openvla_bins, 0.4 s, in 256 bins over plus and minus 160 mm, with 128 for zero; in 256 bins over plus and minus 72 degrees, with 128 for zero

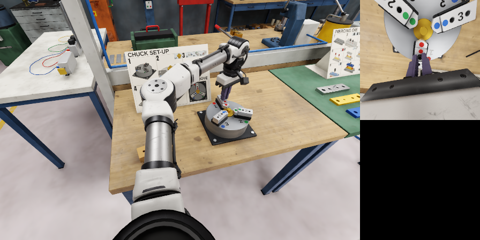R 208 -108 734, 0 69 72, -81 42 -40, 11. Base. Head -14 46. Camera 577, 0 -70 -72

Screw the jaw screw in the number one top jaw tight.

128 128 128 128 189 191 59 128 128 128 128 128
